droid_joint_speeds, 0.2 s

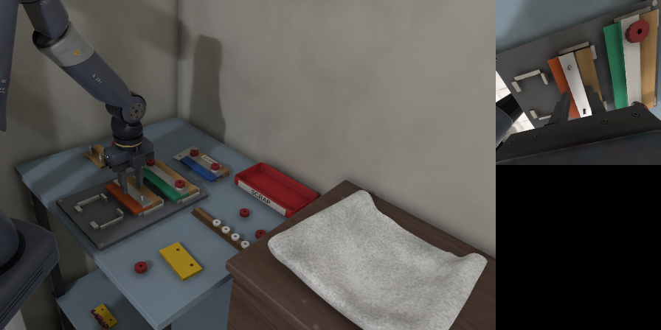R joints 30 32 110 0 38 -86, 367 -174 55, 0 0 -100, 83 -55 0, 34. Torso joints 531. Camera -380 -543 652, 84 9 -53, 17 -98 10

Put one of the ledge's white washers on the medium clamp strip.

[0.29, -0.08, -0.19, 0.00, 0.27, -0.29, 0.69, 0.000]
